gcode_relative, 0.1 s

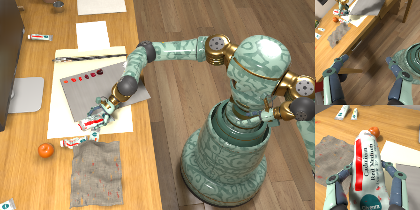R 583 -339 89, 78 -25 -57, -28 -96 4, 35, tips 0 -24 96, 0 23 97. L 328 68 196, 23 -73 -64, -92 5 -39, 64, tips 0 37 97, 0 -37 97. Camera 959 180 971, -51 -35 -79, -61 79 4

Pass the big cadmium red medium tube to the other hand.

T1 G91 G1 X-3.9 Y5.1 Z2.9 A-1.1 B-0.2 C3.9 S20.9
T2 G91 G1 X2.2 Y-2.4 Z-0.6 A0.0 B0.0 C0.0 S63.6
